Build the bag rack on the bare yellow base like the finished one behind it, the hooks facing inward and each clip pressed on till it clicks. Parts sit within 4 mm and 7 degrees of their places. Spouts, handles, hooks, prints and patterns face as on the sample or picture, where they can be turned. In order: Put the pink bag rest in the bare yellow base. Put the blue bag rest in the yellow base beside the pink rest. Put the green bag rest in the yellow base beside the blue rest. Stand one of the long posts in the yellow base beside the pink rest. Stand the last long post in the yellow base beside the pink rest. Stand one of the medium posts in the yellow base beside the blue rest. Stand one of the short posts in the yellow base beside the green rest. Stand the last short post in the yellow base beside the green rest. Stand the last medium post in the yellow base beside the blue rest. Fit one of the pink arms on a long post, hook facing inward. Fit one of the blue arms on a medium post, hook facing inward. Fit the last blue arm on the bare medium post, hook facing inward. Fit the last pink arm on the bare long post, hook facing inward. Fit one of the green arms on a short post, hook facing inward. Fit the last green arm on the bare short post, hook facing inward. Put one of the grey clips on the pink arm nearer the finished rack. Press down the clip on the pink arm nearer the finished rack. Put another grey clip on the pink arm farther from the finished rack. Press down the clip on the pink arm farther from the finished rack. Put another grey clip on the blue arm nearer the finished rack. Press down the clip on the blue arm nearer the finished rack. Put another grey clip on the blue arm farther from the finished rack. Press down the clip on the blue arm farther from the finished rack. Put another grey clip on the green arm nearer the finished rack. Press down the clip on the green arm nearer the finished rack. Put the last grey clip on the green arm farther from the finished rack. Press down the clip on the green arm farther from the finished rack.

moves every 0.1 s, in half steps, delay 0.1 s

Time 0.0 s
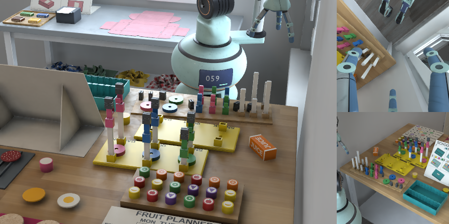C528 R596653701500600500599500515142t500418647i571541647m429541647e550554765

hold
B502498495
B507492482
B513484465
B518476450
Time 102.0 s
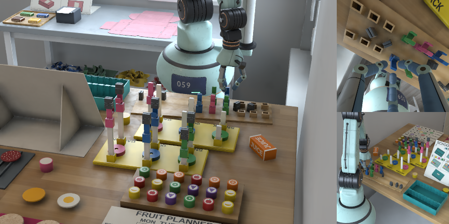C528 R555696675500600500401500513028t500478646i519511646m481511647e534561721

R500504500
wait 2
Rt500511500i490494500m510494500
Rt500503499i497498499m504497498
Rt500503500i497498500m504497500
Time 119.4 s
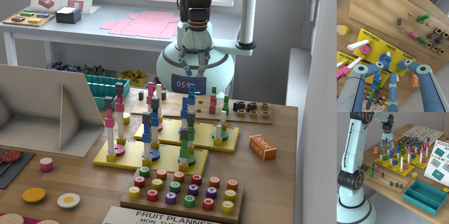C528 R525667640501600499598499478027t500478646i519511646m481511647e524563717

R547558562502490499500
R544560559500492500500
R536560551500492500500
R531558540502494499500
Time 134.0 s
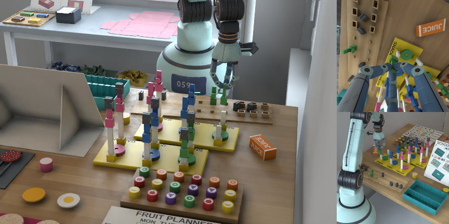C528 R547673630501600501457501410006t500489645i510505645m491505645e532570706

R491488456500584500500
R494490458499582498500i487495493m511494494
R493490456499584498500
R491490456500580500500
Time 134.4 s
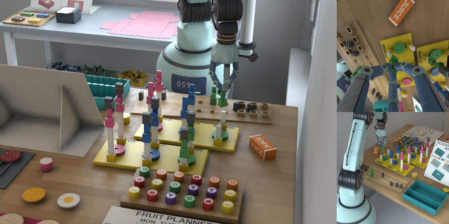C528 R545671620502600500412502453006t500489645i510506645m491505645e532574700

R491492456498578501500
R493494456498568501500
R493496456500556500500
R493500456500542500500
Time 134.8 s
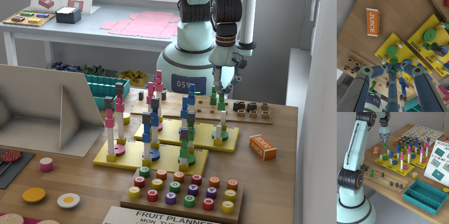C528 R543669610501600499400501506006t500489645i510506645m491505646e532579694

R492506458500528500500
R493514467498514501500
R497520478
R499514490
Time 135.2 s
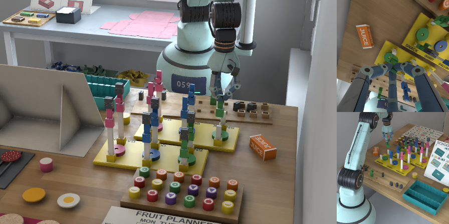C528 R542672602501600499403501524006t500489645i510506645m491505646e532586687

Rm513495493
hold
hold
R502512499500498500500
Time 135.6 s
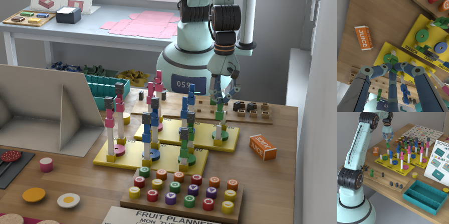C528 R542673602501600499403501523006t500490645i510506645m491505646e532588686

R502522499502496499500
R500526500503496501500
R500522500501496502500
R501516502500498500500
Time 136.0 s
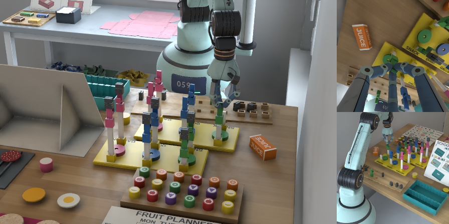C528 R542677602500600500402500521006t500490645i510506645m491505646e532589685

R500510500
R500508500
R500508500
hold
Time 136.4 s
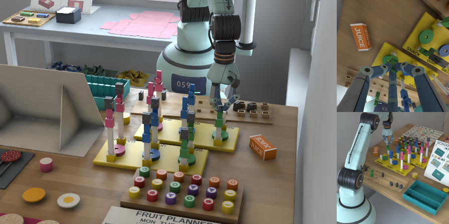C528 R542679602501600500402501520006t500490645i510506645m491505646e532590684

hold
R500502500
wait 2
R500510500
R500518500
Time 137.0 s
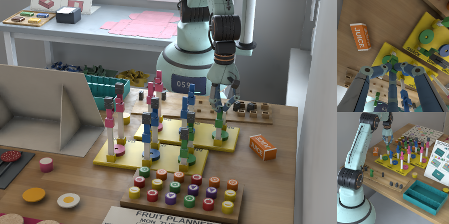C528 R542680602501600500402501520005t500490645i510506645m491505646e532590684

R500520500
R499522498
R499522498
R500518500
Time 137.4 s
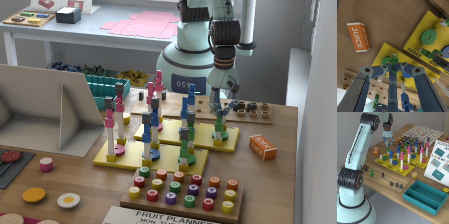C528 R542684602501600500402501520005t500490645i510506645m491505646e532591683

R500512500
hold
Ri488493493m513496494
hold
Rt500505497i491495495m510497495
R500504500t500502499i497499498m503499498
R500502500t500499500i501501500m499500500
R499500498t500497500i502502500m497502500
Rt500495500i504503500m496503500
